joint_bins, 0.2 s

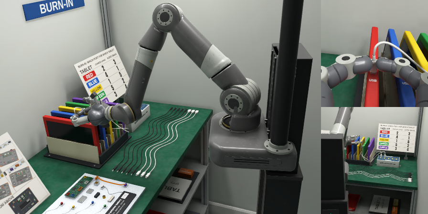R joints 23 41 22 124 32 -75 89, 752 -86 234, 95 -23 -19, -22 -97 7, 4, tips 0 -15 159, 30 95 176, 0 12 161, -30 123 158. Torso joints 785. Base. Camera 108 1139 854, 19 -89 -41, -98 -18 -6

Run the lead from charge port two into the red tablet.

128 126 128 129 128 129 128 23 128 121 131 128 139 121 128 139 133 128 129 127 128 128 128 128
